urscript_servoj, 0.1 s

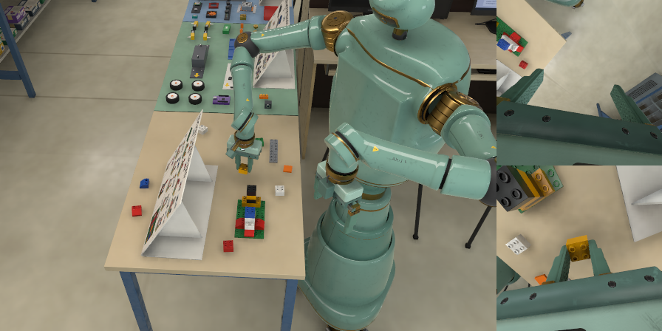R joints 71 47 -102 106 -138 81 -2, 389 -225 80, 0 -1 -100, 70 -72 1, 31. L joints 120 57 -108 114 139 -107 89, 411 268 375, 0 0 -100, 0 100 0, 110. Torso joints 424. Base. Camera 922 790 1213, -34 -63 -70, -88 47 0
servoj([1.2328, 0.8176, -1.7766, 1.8483, -2.4121, 1.4172, -0.0279]) # right
rq_move(184) # right
servoj([2.0976, 0.9883, -1.8832, 1.9881, 2.4238, -1.8751, 1.5557]) # left
rq_move(0) # left
set_torso([0.424])
set_base([0.000, 0.000, 0.0000])

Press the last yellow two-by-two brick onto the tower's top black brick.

servoj([1.3170, 0.7160, -1.7823, 1.8561, -2.3774, 1.4963, -0.0642]) # right
rq_move(210) # right
servoj([2.0963, 0.9888, -1.8831, 1.9884, 2.4225, -1.8738, 1.5549]) # left
set_base([0.000, 0.000, -0.0005])
